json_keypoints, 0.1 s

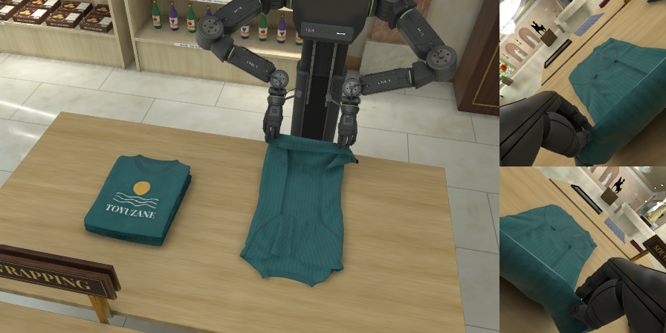R 467 -125 941, 3 0 -100, 100 2 3, 2, tips 12 27 104, 18 41 105, 3 41 107, -11 39 103, -24 40 92. L 460 109 939, 3 0 -100, -100 -3 -3, 0, tips 13 -38 101, 18 -48 106, 4 -46 105, -10 -40 102, -24 -42 92. Base. Camera 1723 15 2055, -69 -13 -71, -20 98 1
{"right": {"points": [463.1, -125.4, 1061.0, 455.6, -125.4, 940.8, 477.6, -124.9, 941.4], "thumb": [12.5, 26.5, 104.2], "index": [18.2, 41.2, 105.3], "middle": [2.6, 41.1, 106.8], "ring": [-11.1, 39.3, 102.7], "little": [-23.6, 40.1, 92.2]}, "left": {"points": [456.4, 108.9, 1058.9, 449.9, 108.6, 938.6, 469.9, 109.1, 939.2], "thumb": [12.8, -38.0, 101.4], "index": [17.5, -48.0, 105.6], "middle": [3.9, -45.8, 105.1], "ring": [-10.4, -40.4, 102.1], "little": [-23.6, -42.1, 92.0]}, "base": [0.0, 0.0, 0.000]}

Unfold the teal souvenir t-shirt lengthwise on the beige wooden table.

{"right": {"points": [450.6, -124.8, 1043.5, 444.3, -124.6, 923.2, 464.5, -124.2, 923.8], "thumb": [17.4, 61.5, 86.9], "index": [14.6, 19.6, 94.0], "middle": [4.7, 28.6, 99.6], "ring": [-10.9, 38.4, 102.3], "little": [-23.5, 40.1, 92.2]}, "left": {"points": [443.3, 109.4, 1040.0, 437.5, 109.4, 919.8, 457.4, 109.9, 920.5], "thumb": [17.6, -62.6, 86.7], "index": [16.5, -27.5, 95.6], "middle": [4.2, -36.9, 100.5], "ring": [-10.3, -41.0, 102.0], "little": [-23.4, -43.0, 92.0]}, "base": [0.2, 0.0, 0.000]}
